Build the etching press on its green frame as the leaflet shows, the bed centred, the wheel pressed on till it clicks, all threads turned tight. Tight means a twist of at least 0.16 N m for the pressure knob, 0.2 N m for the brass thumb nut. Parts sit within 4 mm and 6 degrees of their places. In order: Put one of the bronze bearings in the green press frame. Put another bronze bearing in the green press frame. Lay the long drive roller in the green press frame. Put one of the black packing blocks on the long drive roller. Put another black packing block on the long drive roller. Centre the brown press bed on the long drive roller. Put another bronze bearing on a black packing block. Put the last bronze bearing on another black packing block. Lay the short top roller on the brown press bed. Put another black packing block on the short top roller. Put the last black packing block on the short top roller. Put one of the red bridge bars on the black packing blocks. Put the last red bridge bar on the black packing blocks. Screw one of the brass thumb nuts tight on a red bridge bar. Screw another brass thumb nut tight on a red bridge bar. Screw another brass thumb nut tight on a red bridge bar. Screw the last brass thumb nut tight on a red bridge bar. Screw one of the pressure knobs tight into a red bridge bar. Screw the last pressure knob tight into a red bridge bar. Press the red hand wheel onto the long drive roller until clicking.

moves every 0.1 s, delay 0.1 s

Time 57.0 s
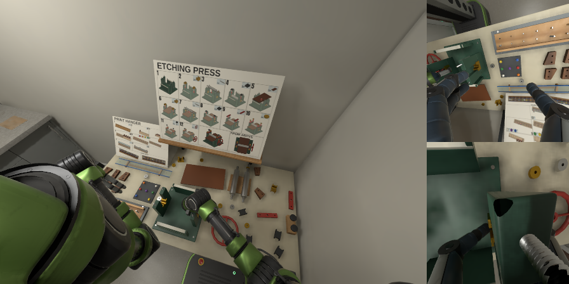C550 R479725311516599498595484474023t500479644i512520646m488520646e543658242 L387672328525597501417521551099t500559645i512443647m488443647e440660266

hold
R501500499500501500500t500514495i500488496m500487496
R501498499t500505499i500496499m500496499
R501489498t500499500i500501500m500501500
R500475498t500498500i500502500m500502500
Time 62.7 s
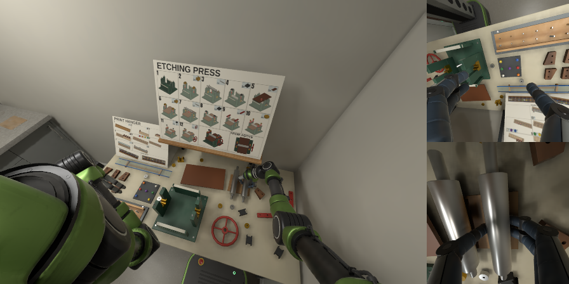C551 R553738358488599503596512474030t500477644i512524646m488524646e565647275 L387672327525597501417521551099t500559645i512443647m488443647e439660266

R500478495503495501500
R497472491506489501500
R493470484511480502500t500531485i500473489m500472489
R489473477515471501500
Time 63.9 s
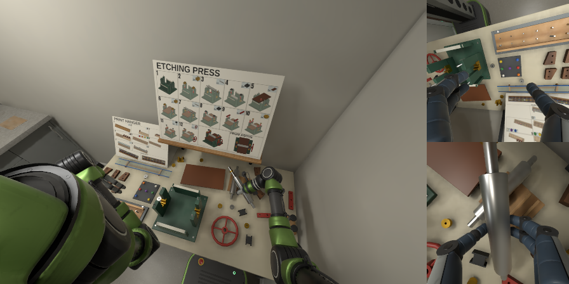C551 R543723343478592531580499560031t500477644i512525646m488525647e560658251 L387672327525597501417521551099t500559645i512443647m488443647e439660265

R480486485518459488500
R478486487518459487500
R477485490517459486500
R476485492517459485500
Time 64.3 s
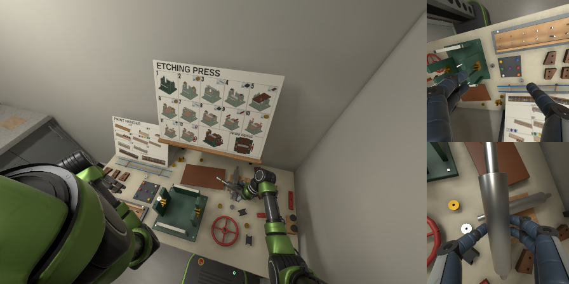C551 R536720338473588538543475587031t500477644i512525646m488525647e558659246 L387672327525597501417521551099t500559645i512443647m488443647e439660266

R475484494516460484500
R475483494516460483500
R474482494515460482500
R473480494514460481500
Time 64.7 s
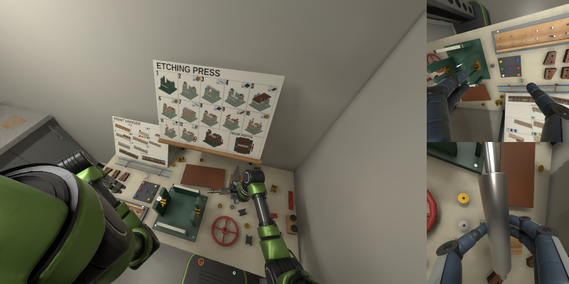C551 R528717337470586541495455589031t500476644i512524646m488524646e555659243 L387672327525597501417521551099t500559645i512443647m488443647e439660266

R472478495513460481500
R471476495512460481500
R470474495511460480500
R469472493509459480500
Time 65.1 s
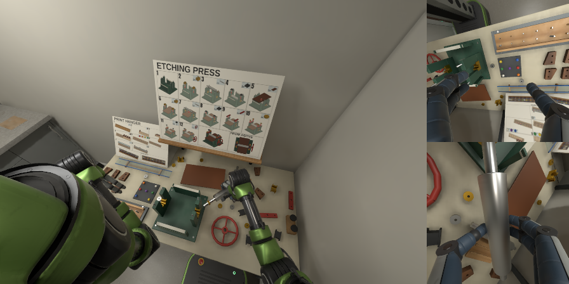C551 R519712336469586540448449569031t500476645i512524646m488523646e552659242 L387672327525597501417521551099t500559645i512443647m488443647e439660266

R468470492508459480500
R467468492506459481500
R466467491505458481500
R464466491503458481500
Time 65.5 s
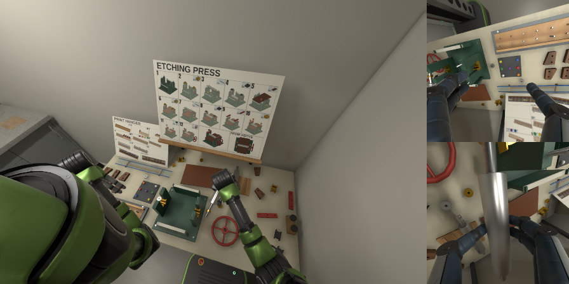C551 R508704334472589535413461531031t500476644i512524646m488524646e548659243 L387672327525597501417521551099t500559645i512443647m488443647e439660266

R463466489501458482500
R461466488499458483500
R460468487497457484500
R457470486496456485500
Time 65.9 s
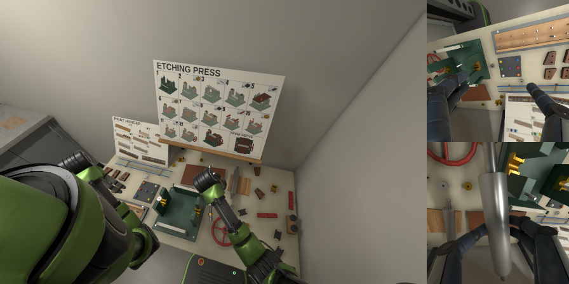C551 R496695331477594524403480485031t500476644i512524646m488524646e542657247 L387672327525597501417521551099t500559645i512443647m488443647e440660266

R455475485494456486500
R452481483493456488500
R449490481492456490500
R446499479491456492500
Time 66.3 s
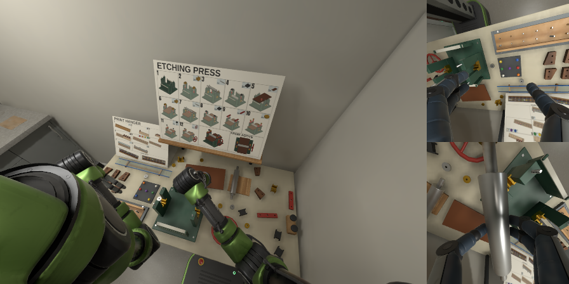C551 R481688327485599508420493441031t500476644i512524646m488524646e533654251 L387672327525597501417521551099t500559645i512443647m488443647e440660266

R446509479491458494500
R449517480491461496500
R459520483493469498500
R472518487495479500500
